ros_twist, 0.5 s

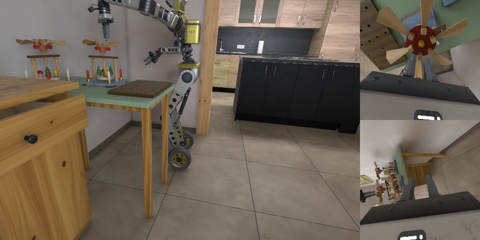R 358 -152 871, 59 63 -51, -10 -57 -82, 30. L 423 431 1063, 1 0 -100, 75 -66 0, 20. Base. Camera -187 1649 1032, 11 -93 -36, -99 -13 4

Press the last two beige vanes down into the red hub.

right_twist: {linear: {x: 0.000, y: 0.000, z: 0.000}, angular: {x: 0.00, y: 0.00, z: 0.00}}
right_gripper: {position: 0.030}
left_twist: {linear: {x: 0.018, y: 0.027, z: 0.015}, angular: {x: 0.04, y: 0.00, z: -1.56}}
left_gripper: {position: 0.061}
cmd_vel: {linear: {x: 0.000, y: 0.000}, angular: {z: 0.000}}
